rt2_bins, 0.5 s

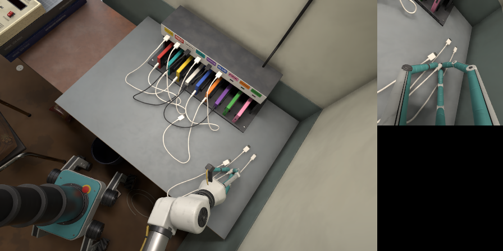R 344 -639 16, 61 -38 -70, -33 -92 21, 14, tips 0 -13 200, 11 7 199, -11 8 200. Base. Camera 180 -464 841, 32 3 -95, 33 -94 8

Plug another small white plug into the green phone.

0 128 128 128 128 128 128 233 128 128 127 128 128 128 127 127 128 128 128 128
